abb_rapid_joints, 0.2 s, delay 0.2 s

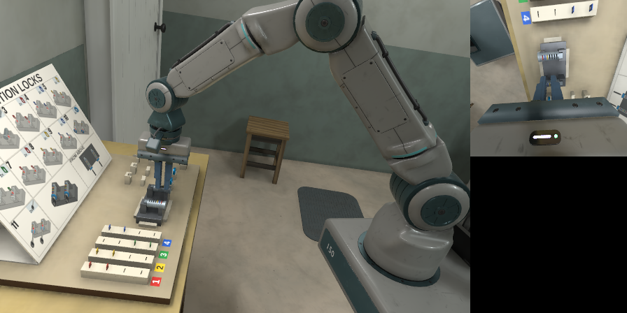R joints 17 38 -15 95 12 48 -114, 542 -252 916, 0 -1 -100, 98 -21 1, 9. Torso joints 519. Base. Camera 572 464 1390, -23 -85 -47, -97 19 14
MoveAbsJ [16.8,38.0,-14.9,95.5,12.0,47.7,-114.3], vmax, fine, tool0;
g_MoveTo 9.0;
Set_torso [518.8];
Set_base [0.0,0.0,0.0];

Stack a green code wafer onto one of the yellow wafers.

MoveAbsJ [6.9,35.8,-15.9,99.8,12.3,45.8,-106.2], vmax, fine, tool0;
g_MoveTo 9.5;
